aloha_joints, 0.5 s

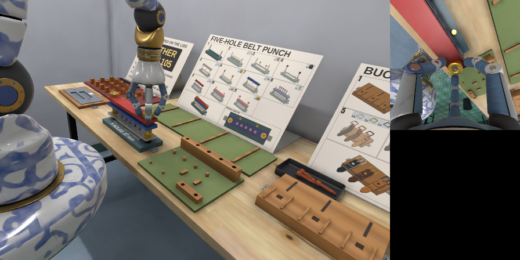R joints -15 12 0 126 0 42 77, 400 88 111, 0 0 -100, 45 -89 0, 40, tips 0 -28 146, 24 14 147, -24 14 147. Torso joints 496. Base. Camera 29 -448 386, 66 61 -44, 72 -69 10
[-0.257, 0.211, -0.006, 2.195, 0.007, 0.734, 1.353, 0.28, 0.000, -0.028, 0.146, 0.024, 0.014, 0.147, -0.024, 0.014, 0.147, 0.496, 0.000, 0.000, 0.000]

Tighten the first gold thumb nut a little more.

[-0.221, 0.095, 0.028, 2.149, 0.002, 0.894, 1.013, 0.59, 0.000, -0.051, 0.146, 0.044, 0.026, 0.147, -0.044, 0.026, 0.147, 0.496, 0.000, 0.000, 0.000]
